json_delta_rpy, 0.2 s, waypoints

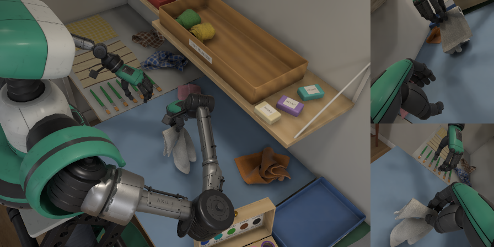R 398 5 192, 0 0 -100, 1 100 0, 2, tips 15 40 124, 21 56 125, 4 57 124, -13 52 122, -28 54 109. L 379 238 152, 9 -15 -98, -60 78 -17, 46, tips 15 -16 124, 21 -77 125, 3 -78 125, -12 -78 122, -28 -80 110. Base. Camera -26 -653 1092, 38 55 -75, 83 -56 1

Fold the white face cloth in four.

{"right": {"position": {"x": 0.1, "y": -3.5, "z": 14.7}, "rotation": {"roll": 0.0, "pitch": 0.0, "yaw": -6.0}, "grip": 0.00, "thumb": {"thumb_x": 2.1, "thumb_y": 14.6, "thumb_z": -5.6}, "index": {"index_x": -0.7, "index_y": -9.1, "index_z": -3.4}, "middle": {"middle_x": 0.6, "middle_y": -3.2, "middle_z": -0.8}, "ring": {"ring_x": 0.0, "ring_y": 0.2, "ring_z": -0.8}, "little": {"little_x": -0.1, "little_y": -0.1, "little_z": 0.0}}, "left": {"position": {"x": 1.7, "y": -5.0, "z": 8.8}, "rotation": {"roll": -4.1, "pitch": 2.9, "yaw": 2.4}, "thumb": {"thumb_x": 0.1, "thumb_y": 0.2, "thumb_z": 0.0}, "index": {"index_x": 0.0, "index_y": -0.1, "index_z": 0.0}, "middle": {"middle_x": 0.0, "middle_y": -0.1, "middle_z": 0.0}, "ring": {"ring_x": 0.0, "ring_y": -0.2, "ring_z": 0.0}, "little": {"little_x": 0.0, "little_y": -0.2, "little_z": 0.0}}}
